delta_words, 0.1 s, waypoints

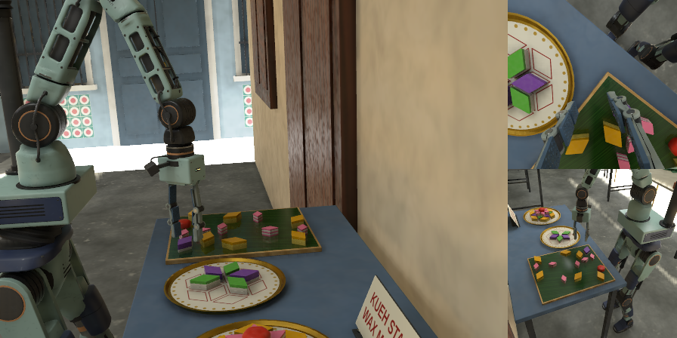R -184 439 1228, 0 100 -2, -84 1 54, 54. Base. Camera 524, -1 24 97, 100 5 0

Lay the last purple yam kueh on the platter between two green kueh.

R left 20 down 2 away 55 tipaway 1 ccw 7 B500500500
